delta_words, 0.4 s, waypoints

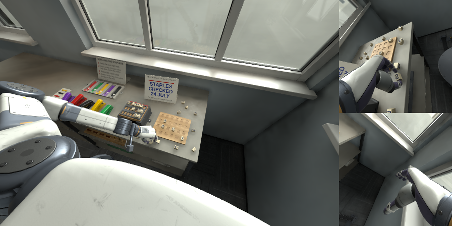R 548 370 23, 0 100 0, 38 0 93, 96, tips 15 -12 123, 21 106 124, 4 106 125, -13 107 122, -28 104 102. L -113 653 277, 0 100 0, -96 0 -26, 16, tips 15 -25 125, 15 -69 125, 6 -43 74, -10 -40 66, -22 -39 59. Base. Head 22 53. Camera 675, 0 80 60, 100 0 0

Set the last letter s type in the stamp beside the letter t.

R right 0 L right 0 close 10t500493499i500504500m500500500r500500500l500500500
